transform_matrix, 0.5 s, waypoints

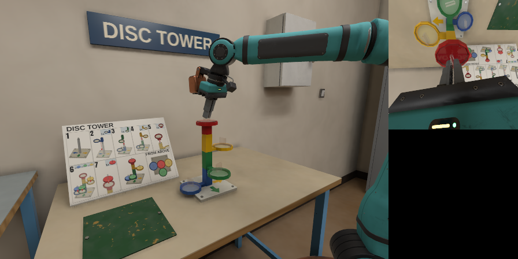R 416 360 297, 30 15 -94, -44 90 0, 5. Camera -235 631 369, 93 -31 -18, -32 -95 -2
matrix: -0.846 -0.437 0.305 0.416 -0.410 0.899 0.152 0.360 -0.341 0.004 -0.940 0.297; gripper: 0.005

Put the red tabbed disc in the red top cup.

matrix: -0.847 -0.435 0.305 0.417 -0.408 0.900 0.152 0.360 -0.341 0.004 -0.940 0.296; gripper: 0.018
